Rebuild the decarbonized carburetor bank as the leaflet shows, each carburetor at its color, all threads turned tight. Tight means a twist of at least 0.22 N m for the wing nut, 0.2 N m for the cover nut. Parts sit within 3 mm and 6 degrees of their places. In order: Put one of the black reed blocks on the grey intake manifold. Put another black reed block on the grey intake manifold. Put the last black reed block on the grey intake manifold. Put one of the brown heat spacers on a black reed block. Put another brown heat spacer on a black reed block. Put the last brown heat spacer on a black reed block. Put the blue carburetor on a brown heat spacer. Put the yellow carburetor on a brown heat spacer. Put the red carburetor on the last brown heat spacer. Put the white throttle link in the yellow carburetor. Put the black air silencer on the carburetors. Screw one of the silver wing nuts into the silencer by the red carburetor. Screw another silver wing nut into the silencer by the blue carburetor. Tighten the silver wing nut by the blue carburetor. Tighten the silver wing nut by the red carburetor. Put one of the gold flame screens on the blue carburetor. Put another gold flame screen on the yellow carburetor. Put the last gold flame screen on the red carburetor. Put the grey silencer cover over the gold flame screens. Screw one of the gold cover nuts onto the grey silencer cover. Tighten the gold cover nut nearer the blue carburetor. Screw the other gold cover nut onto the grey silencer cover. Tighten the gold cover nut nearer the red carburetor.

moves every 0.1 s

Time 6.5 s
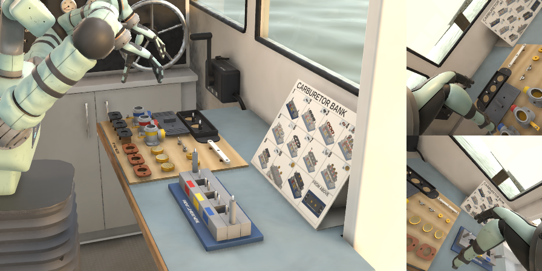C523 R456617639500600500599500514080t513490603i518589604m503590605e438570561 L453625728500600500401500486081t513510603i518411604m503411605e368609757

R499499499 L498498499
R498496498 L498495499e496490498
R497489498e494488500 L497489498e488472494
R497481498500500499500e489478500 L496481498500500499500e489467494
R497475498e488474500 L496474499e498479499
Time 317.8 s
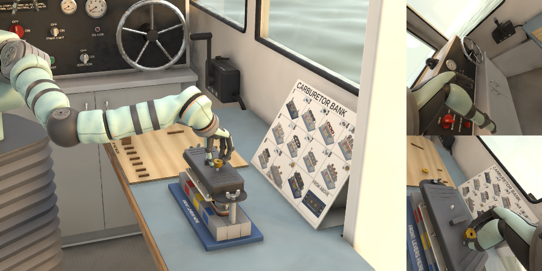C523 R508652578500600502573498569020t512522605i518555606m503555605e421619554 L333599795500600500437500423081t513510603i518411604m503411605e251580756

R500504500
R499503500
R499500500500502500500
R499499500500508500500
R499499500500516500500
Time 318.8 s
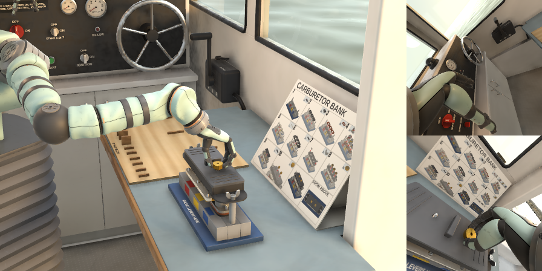C523 R508654578502600501600498509019t512522605i518554606m503554605e415615550 L333599795500600500437500423081t513510603i518411604m503411605e251580756

R500498500501507500500t503511497i499490497m500498499
Rt503510498m500499500
R499498500500500500500i499491498
R499498500
Rt502508498i499493498
Rt501503500i500498499m500499500
Rt500499500i500500499m500501500
Rt500499500i500501500
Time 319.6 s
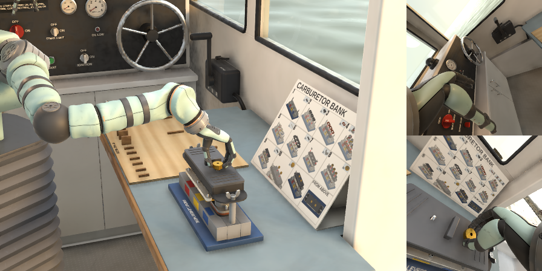C523 R508654578502600501600498506022t512520605i518556606m503555605e415615550 L333599795500600500437500423081t513510603i518411604m503411605e251580756

Rt500498500i500502500m500502500
Rt500498500i500502500m500503500
R499499500t500495500i500507500m500506500
Rt501493500i500509500m500508500
Rt501495499i500507499
hold
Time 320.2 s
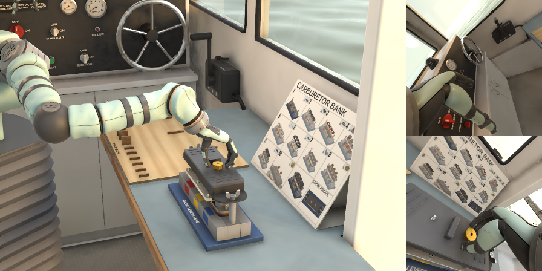C523 R508654578502600501600498506037t512514605i518564606m503563605e415615550 L333599795500600500437500423081t513510603i518411604m503411605e251580756

hold
hold
hold
Ri499499500
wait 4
Rt500501500
hold
hold
R507498507499500501500
R515498513499500502500
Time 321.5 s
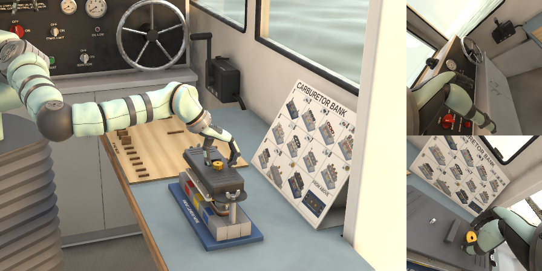C523 R510654580501600501600499506038t513514604i517564605m503564605e417614551 L333599795500600500437500423081t513510603i518411604m503411605e251580756

R518498510499500501500
R518498503
R515499494
R510499486t497505500
R502499481t494505500
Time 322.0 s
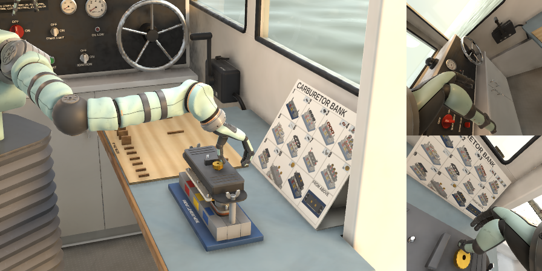C523 R518653579500600500600500506035t519516604i517564605m503564605e425613555 L333599796500600500437500423081t513510603i518411604m503411605e251580756

R494500480t491502500
R485500486500500500500t491498500
R481500495t493493501
R482499505t497490501
R487498513t500490501
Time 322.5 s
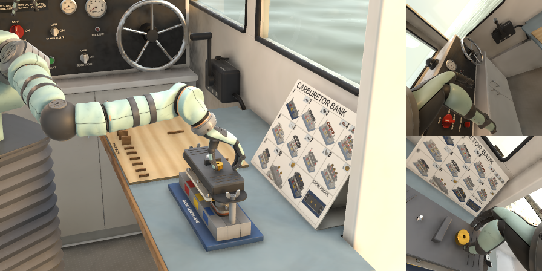C523 R511654576500600500600500506037t506515604i517564605m503564605e419614551 L333599795500600501436500423081t513510603i518411604m503411605e251580756

R496498517t502494501
R505499517t504497501
R512499510t505500500
R516499502t505503500
R515499494t503508500
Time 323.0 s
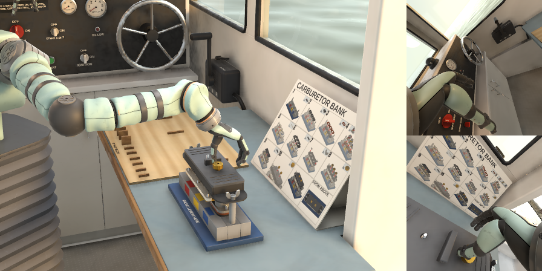C523 R516654581500600500600500505047t515504605i517564605m503564605e423613554 L333599795500600500437500423081t513510603i518411604m503411605e251580756

R511499487t500511500
R503499482t496511499
R494500480t493508499
R486500484t491502499
R481500492t489495501
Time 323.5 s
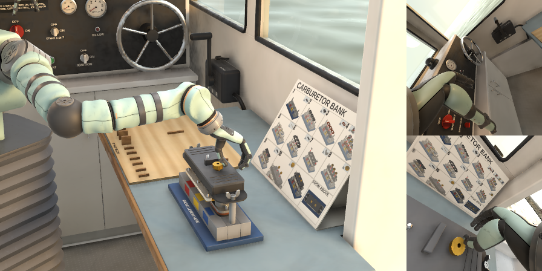C523 R515653575500600500600500505023t515528602i517564605m503564605e422613553 L333599795500600500437500423081t513510603i518411604m503411605e251580756

R481500502t491488502
R485500512t495483503
R494500517t501484502
R504498518t506489501
R512498512t508495501
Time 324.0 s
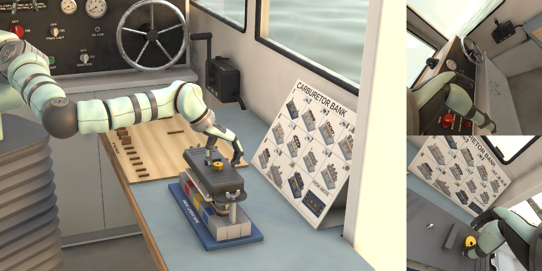C523 R512654581500600500600500506046t508506604i517564605m503564605e420613552 L332599795500600500437500423081t513510603i518411604m503411605e251580756

R517499504t507501501
R515500494t505505500
R511499486t501509500
R503499481t497512500
R494500480t491511500
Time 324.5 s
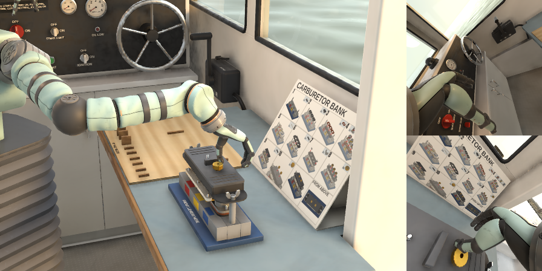C523 R518653578500600500600500505037t527515604i517564605m503564605e424613555 L333599796500600500437500423081t513510603i518411604m503411605e251580756

R486501484t487507500
R482501490t485498501
R481501499t487489502
R484501509t488480503
R491500516t493474504
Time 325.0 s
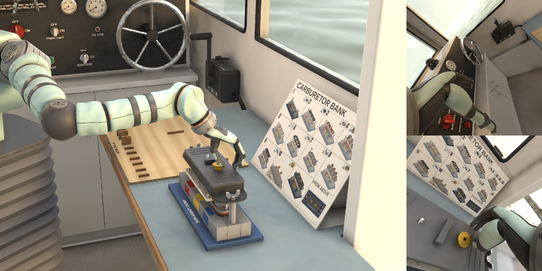C523 R512654577500600500600500505018t503533599i517564605m503564605e419613551 L333598794500600501436500423081t513510603i518411604m503411605e251580756

R499500518t498470504
R507500515t508470504
R513502508t515477503
R515503497t519488502
R512504487t518497502
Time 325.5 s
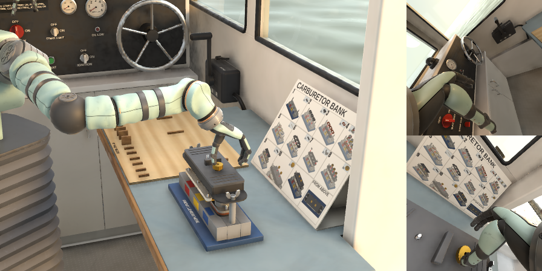C523 R517653580499600499600501506056t505496603i517564605m503564605e424612555 L332599796500600500436500423081t513510603i518411604m503411605e251580756

R504504483t518505502
R497504483t513512502
R490505488t508515501
R485505495t503516500
R485506503t498514500
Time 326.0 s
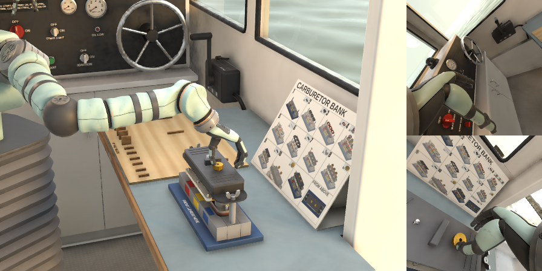C523 R513652575499600500600501506040t520511604i517564605m503564605e421612552 L332599795500600500437500423081t513510603i518411604m503411605e251580756

R489506509t499510500
R497506513t498505500
R505506515t499502500
R513506511t500501501
R518502503t498501500
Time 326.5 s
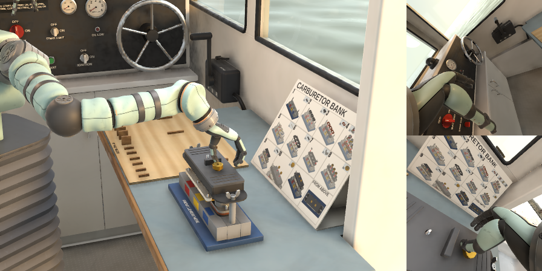C523 R515654582499600500600501506034t517517604i517564605m503564605e422612553 L333599795500600500437500423081t513510603i518411604m503411605e251580756

R515500494t497500500
R509498487t496499500
R500497483t497497500
R492498483t496495500
R485499488t496493501
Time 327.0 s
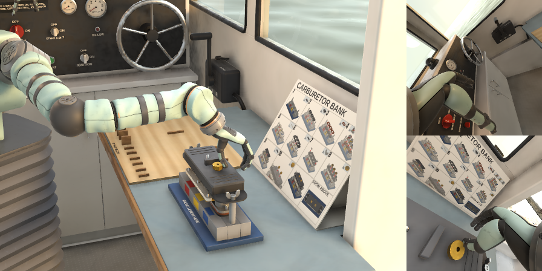C523 R517654575500600500600500506029t513522603i517564605m503564605e423613554 L333599795500600500437500423081t513510603i518411604m503411605e251580756

R480500495t496490501
R477500505t499487502
R477498512t502489501
R486497509t503494500
R495498503t502501500
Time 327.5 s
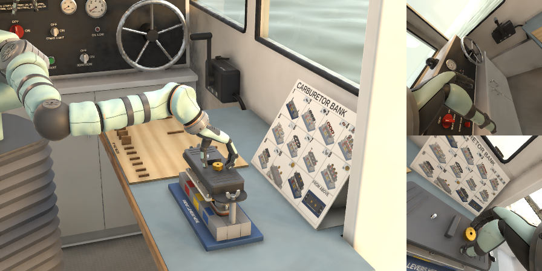C523 R508654578500600500600500506043t511509605i517564605m503564605e416613550 L332599795500600500437500423081t513510603i518411604m503411605e251580756

Rt502504500
Rt501505500
hold
hold
hold
hold
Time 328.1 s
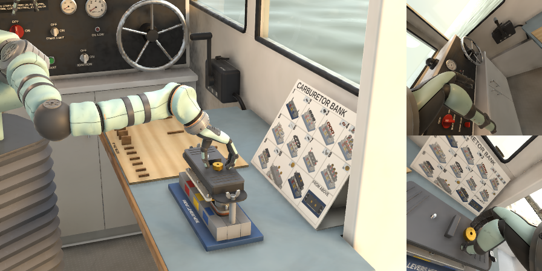C523 R508654577500600500600500506038t512514605i517564605m503564605e416613550 L333599795500600500437500423081t513510603i518411604m503411605e251580756

hold
hold
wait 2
R507499507
R515499514
R518499510
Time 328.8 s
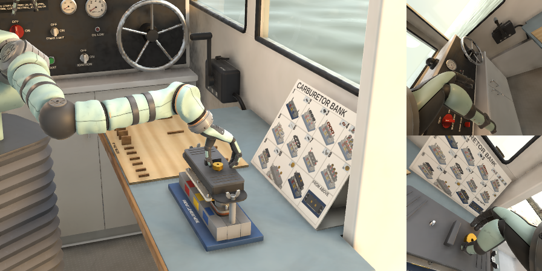C523 R511654581500600500600500506039t513513605i517564605m503564605e420613552 L333599795500600500437500423081t513510603i518411604m503411605e251580756

R518498503
R515499494
R511499486t497506499
R502500481t495506499
R494500480t491503499
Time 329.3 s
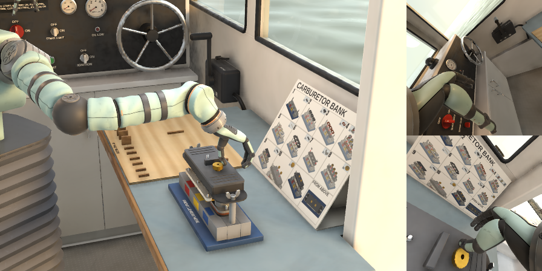C523 R518654578500600500600500505033t519519604i517564605m503564605e424612555 L333599796500600500437500423081t513510603i518411604m503411605e251580756

R486500486t491498500
R481500494t492493501
R481500504t496490501
R486499513t500489501
R496498517t503493501
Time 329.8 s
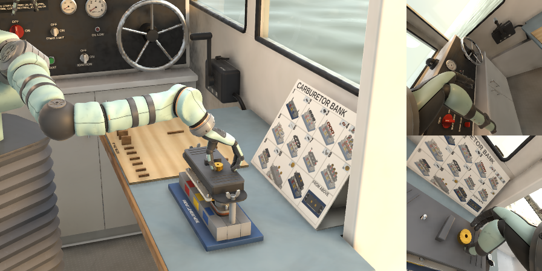C523 R511655577500600500600500506038t506514604i517564605m503564605e418613551 L333599795500600501436500423081t513510603i518411604m503411605e251580756

R505498517t505496501
R512498511t506500501
R516499502t504502500
R515499493t502505500
R511499486t499507500
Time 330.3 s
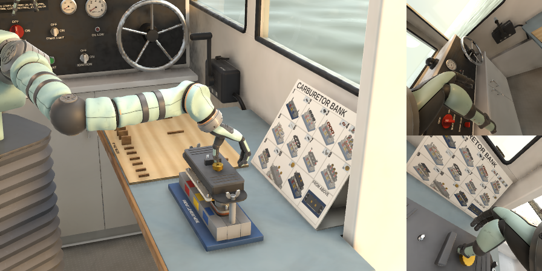C523 R517654581500600500600500506044t518507605i517564605m503564605e424612554 L333599796500600500437500423081t513510603i518411604m503411605e251580756

R502499482t495508500
R494499480t492506500
R486500485t490500500
R480501492t489494500
R481501502t492487501
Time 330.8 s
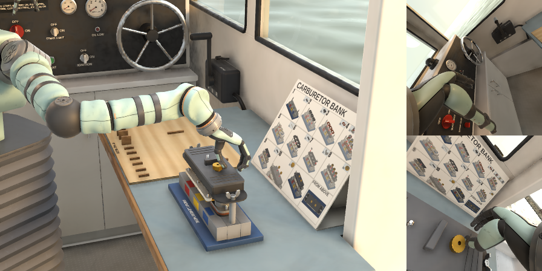C523 R514654574500600500600500505024t511528602i517564605m503564605e420613552 L333599795500600500437500423081t513510603i518411604m503411605e251580756

R485500512t497483502
R494499517t501486501
R504498518t505491501
R512499512t505497500
R517499504t505501501
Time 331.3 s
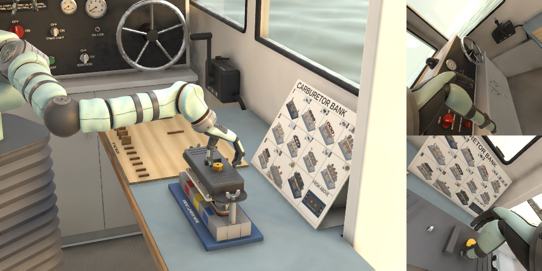C523 R513655581500600500600500506047t510505604i517564605m503564605e422612553 L332599795500600500437500423081t513510603i518411604m503411605e251580756

R518499494t503506500
R516499486t501510500
R505499479t496512500
R493500475t493510500
R483500483t491504500
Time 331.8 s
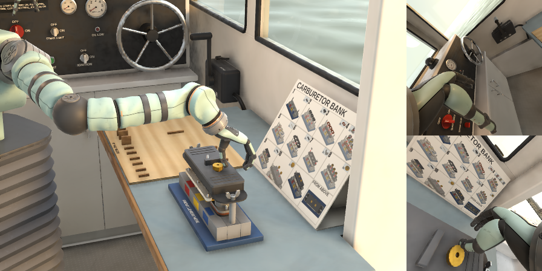C523 R519654575500600500600500505032t517519604i517564605m503564605e424612554 L333599796500600500437500423081t513510603i518411604m503411605e251580756

R477500496t492498500
R479499508t496495501
R486498515t498494501
R496498518t503493501
R504498518t505496500
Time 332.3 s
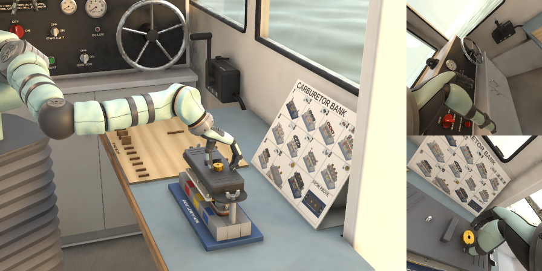C523 R511655578500600500600500506039t507512604i517564605m503564605e419613551 L332599795500600500437501423081t513510603i518411604m503411605e251580756

R503499514t506500500
R498499507t505503500
R491499493t502503500
R487498482
R490497485
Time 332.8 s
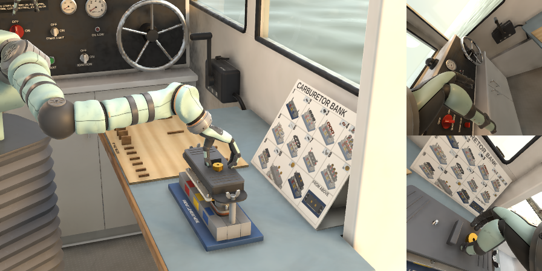C523 R509655579500600500600500506038t513513604i517564605m503564605e417613550 L333599795500600500437500423081t513510603i518411604m503411605e251580756

hold
R499499500
hold
hold
hold
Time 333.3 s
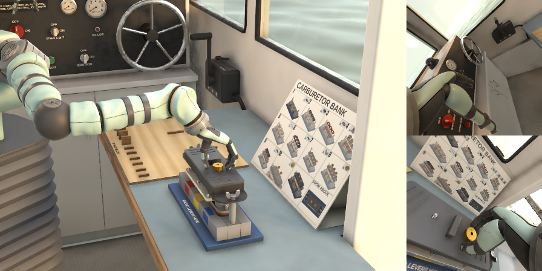C523 R508655578500600500600500506038t513514604i517564605m503564605e416613550 L333599795500600500437500423081t513510603i518411604m503411605e251580756

hold
hold
hold
hold
R508498507
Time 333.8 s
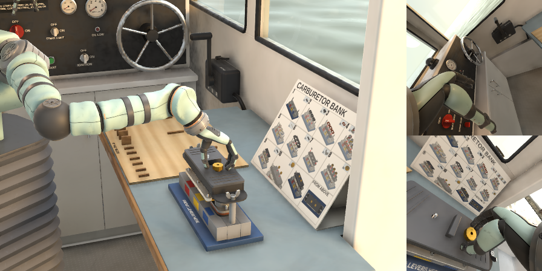C523 R508655578500600500600500506038t513514604i517564605m503564605e416613550 L333599795500600500437500423081t513510603i518411604m503411605e251580756

R516497513
R518497510
R518498503
R518499494t498505500
R516499486t497505500
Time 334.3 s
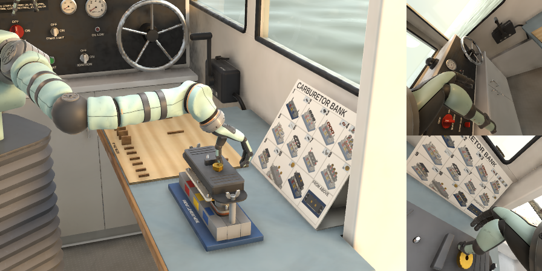C523 R518654580500600500600500505039t518512605i517564605m503564605e425612555 L333599796500600500437500423081t513510603i518411604m503411605e251580756

R505499479t494505500
R492499477t493502499
R483499487t497499500
R478498500t500498500
R476498509
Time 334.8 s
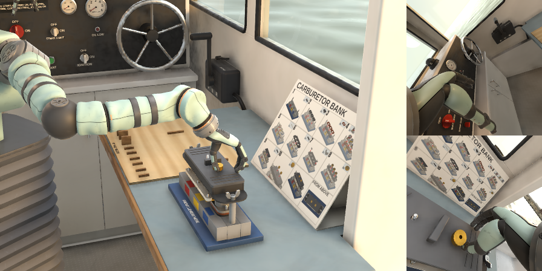C523 R512655574500600500600500506036t510515604i517564605m503564605e420613552 L333599795500600501437500423081t513510603i518411604m503411605e251580756

R479498513t502498500
R488498509t502498500
Rt501499500
R499499500
hold
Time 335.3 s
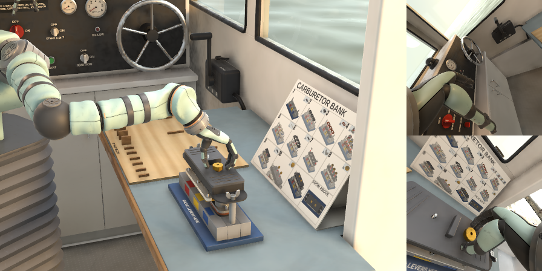C523 R508654578500600500600500506038t513514604i517564605m503564605e416613550 L333599795500600500437500423081t513510603i518411604m503411605e251580756

hold
hold
hold
hold
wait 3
R499499500500486500500t500502500i500499500m500499500
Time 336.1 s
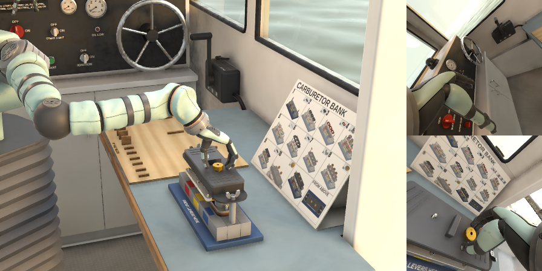C523 R508655578500600500600500509038t513514604i517564605m503564605e416613550 L333599795500600500437500423081t513510603i518411604m503411605e251580756

R499499500500471500500t500507500i500496500m500498500
R499499500500466500500t500502500i500499500m500499500
R500499501500468499500t500506499i500497499m500497499
R500499501500480499500t500498500i500501500m500499500
Rt500498500
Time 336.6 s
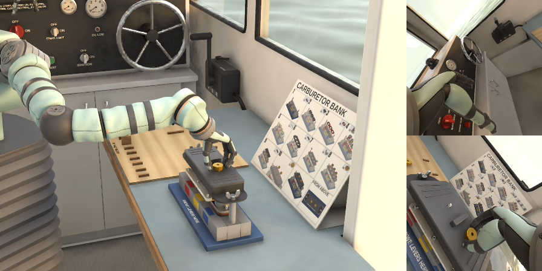C523 R508655578500600500584500555031t513518604i517562605m503562605e418617552 L333599795500600500437500423081t513510603i518411604m503411605e251580756

R499498500500499500500
Rm500501500
hold
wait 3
Rt500505500i500496500m500495500
hold
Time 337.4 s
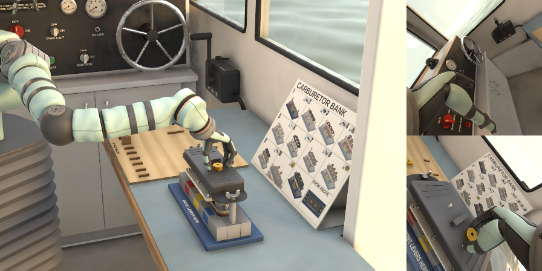C523 R508655578500600500584500555032t513517604i517562605m503562605e418617552 L333599795500600500437500423081t513510603i518411604m503411605e251580756

R499498499i500496500m500495500
Rt500504500i500496500m500495500
Rt500504500i500496500m500495500
Rt500499500i500496500m500495500
Rt500501500i501500500m500499500
Rt501511497i500494498m500497498
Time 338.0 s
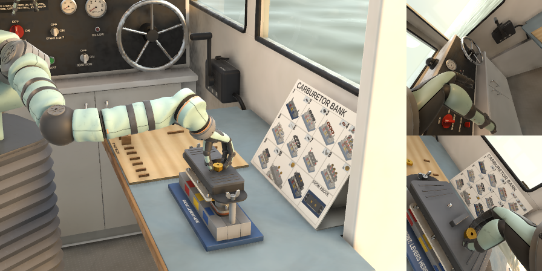C523 R508655578500600500584500555022t513521605i518556605m503555606e418617552 L333599795500600500437500423081t513510603i518411604m503411605e251580756

Rt502522493i500488496m501494497
Rt502527489i499484494m501492496
Rt501522492i499487496
R499498500t500517495i499489497m500493498
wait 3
R499498500500515500500
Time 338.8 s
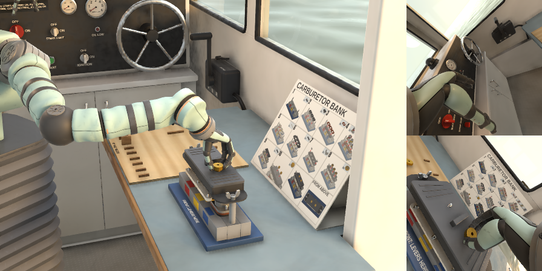C523 R508655578500600500584500555018t514524604i518555605m503555605e418617552 L333599795500600500437500423081t513510603i518411604m503411605e251580756

R500499500500529500500
R500499499500533500500
R500498499500532500500t503520493i499489496m501492497
R500498498500520500500t505523492i499488496m500490496
R500499498500507499500t506525490i499487495m500489495
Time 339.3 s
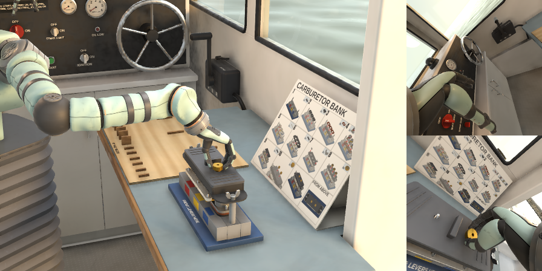C523 R508655578500600500600500507018t510524604i518553605m504556606e416610549 L333599796500600500437500423081t513510603i518411604m503411605e251580756

hold
R499498497
Rt506525490
hold
R500498497500503500500
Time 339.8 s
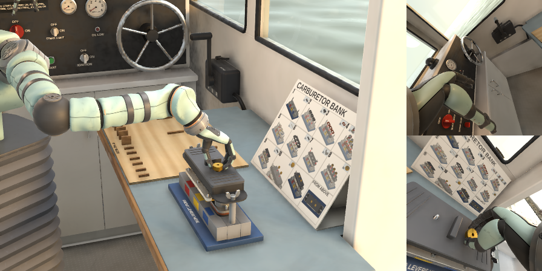C523 R508655578501600500600499506017t511524604i518553605m503556605e416610549 L333599795500600500437500423081t513510603i518411604m503411605e251580756

R500498497500515501500
R500498497500526501500e507493503
R500498497500519500500
R499498497500507499500
hold
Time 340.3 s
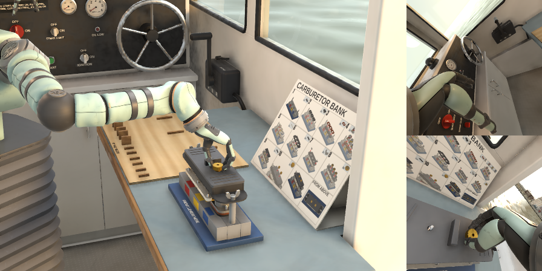C523 R508655579500600500598500481017t511524604i518553604m503556605e418608550 L333599796500600500437500423081t513510603i518411604m503411605e251580756

hold
Rt507525490m501488495
hold
R499498496499504500500
R499499497500516501500e507506505
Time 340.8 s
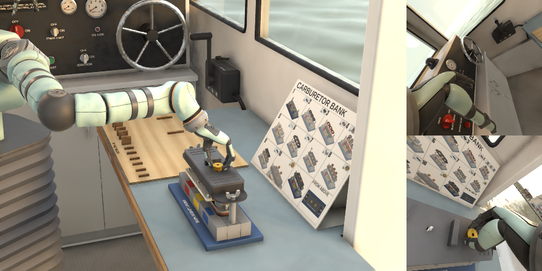C523 R508655578500600500597500475017t512524604i518553604m504556605e418608550 L333599795500600500437500423081t513510603i518411604m503411605e251580756

R499499497500526500500
R499498496499519500500
Rt508525490
R498498496500502500500
hold
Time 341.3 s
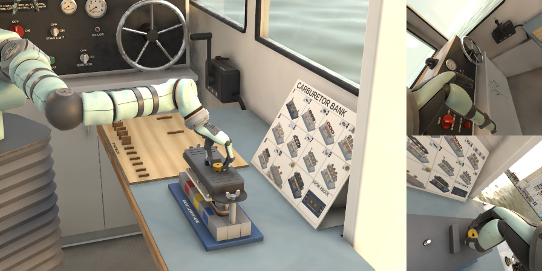C523 R508655579500600500590500456017t511524604i518552604m504557605e421608552 L333599796500600500437500423081t513510603i518411604m503411605e251580756

hold
hold
R499499496500516500500t509525490m499487495
R499499496500528500500
R498498496499520500500
